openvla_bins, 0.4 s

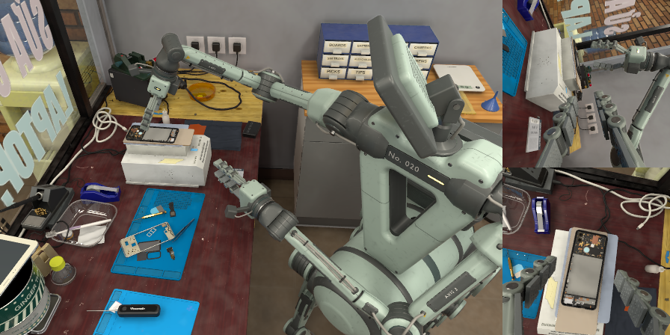R -300 -153 1195, -40 63 66, 12 -68 73, 89. L -82 8 1093, -64 -53 56, -1 -72 -70, 27. Camera 910, 0 -73 -68

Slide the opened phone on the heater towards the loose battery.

127 131 131 128 129 128 195 98 110 166 126 126 130 60
